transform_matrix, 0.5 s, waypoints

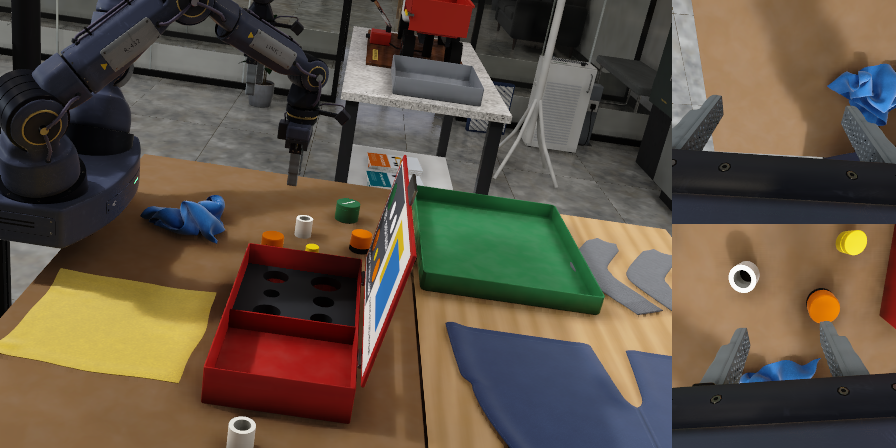R 510 101 984, -1 0 -100, 0 -100 0, 64. L 372 346 1105, 0 0 -100, 0 -100 0, 110. Base. Camera 629 -1510 1573, -1 92 -39, 99 7 13
right matrix: 1.000 0.000 -0.008 0.510 0.000 -1.000 -0.003 0.101 -0.008 0.003 -1.000 0.984; gripper: 0.064
left matrix: 1.000 0.000 -0.001 0.372 0.000 -1.000 -0.001 0.346 -0.001 0.001 -1.000 1.105; gripper: 0.110
base: 0.000 0.000 0.000

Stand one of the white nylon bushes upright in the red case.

right matrix: 1.000 -0.001 0.002 0.552 -0.001 -1.000 -0.001 0.149 0.002 0.001 -1.000 0.898
left matrix: 1.000 0.000 -0.001 0.371 0.000 -1.000 -0.001 0.346 -0.001 0.001 -1.000 1.105
